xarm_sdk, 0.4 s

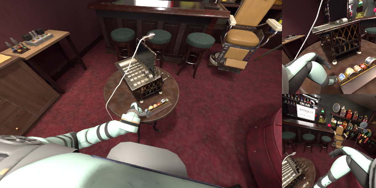R 305 -151 667, 27 40 -87, 82 -57 0, 81, tips 13 -10 103, 18 89 104, 3 90 105. L 348 65 69, 37 -44 -82, -76 -65 0, 14, tips 13 -20 104, 13 -57 105, 5 -37 62. Base. Head 11 52. Camera 68 14 588, 60 12 -79, 19 -98 0
right.set_servo_cartesian([305.0, -150.9, 666.6, -179.8, -29.0, 55.5])
right.set_gripper_position(850)
right.move_thumb(12.6, -10.3, 103.3)
right.move_index(17.8, 89.0, 104.3)
right.move_middle(3.4, 89.6, 105.3)
left.set_servo_cartesian([348.4, 64.8, 68.7, 179.9, -35.1, -49.4])
left.set_gripper_position(148)
left.move_thumb(13.1, -20.1, 104.3)
left.move_index(13.4, -57.1, 104.8)
left.move_middle(4.9, -36.5, 62.1)
base.move(0.0, 0.0, 0.0)
head.move(11.0, 52.1)

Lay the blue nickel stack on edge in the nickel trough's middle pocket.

right.set_servo_cartesian([305.1, -150.7, 666.6, -179.8, -29.1, 55.5])
left.set_servo_cartesian([354.4, 54.6, 51.3, 179.9, -35.1, -49.4])
left.set_gripper_position(208)
left.move_thumb(12.2, -16.6, 105.0)
left.move_index(12.4, -61.5, 105.4)
left.move_middle(5.3, -36.6, 62.9)
base.move(0.1, 0.0, 0.0)
